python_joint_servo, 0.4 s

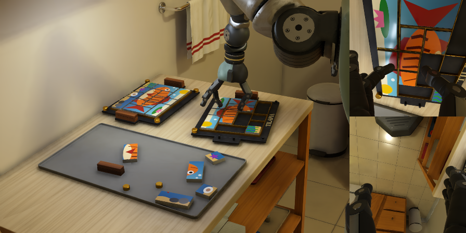R joints 129 0 -110 107 -59 32 110, 405 72 1056, 0 0 -100, 0 100 0, 126, tips 0 -75 145, 23 74 147, 0 74 147, -23 74 147. L joints -40 135 4 113 -42 11 -136, 445 451 905, 0 9 -100, -7 -99 -9, 47, tips 0 33 145, 23 -89 140, 0 -31 146, -23 -82 143. Torso joints 739. Base. Camera -1057 202 1632, 86 25 -45, 25 -97 -6
right.servo_j([2.257, -0.009, -1.918, 1.873, -1.023, 0.552, 1.915])
right.gripper.move(0.126)
right.move_thumb(0.000, -0.075, 0.145)
right.move_index(0.023, 0.074, 0.147)
right.move_middle(0.000, 0.074, 0.147)
right.move_ring(-0.023, 0.074, 0.147)
left.servo_j([-0.700, 2.350, 0.072, 1.975, -0.730, 0.196, -2.371])
left.gripper.move(0.047)
left.move_thumb(0.000, 0.033, 0.145)
left.move_index(0.023, -0.089, 0.140)
left.move_middle(0.000, -0.031, 0.146)
left.move_ring(-0.023, -0.082, 0.143)
torso.move(0.739)
base.move(0.000, 0.000, 0.000)

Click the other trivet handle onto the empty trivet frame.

right.servo_j([2.256, -0.008, -1.919, 1.872, -1.023, 0.552, 1.913])
left.servo_j([-0.618, 2.313, 0.101, 1.993, -0.829, 0.232, -2.396])
left.gripper.move(0.050)
left.move_thumb(0.000, 0.035, 0.145)
left.move_index(0.023, -0.102, 0.130)
left.move_middle(0.000, -0.034, 0.146)
left.move_ring(-0.023, -0.102, 0.130)
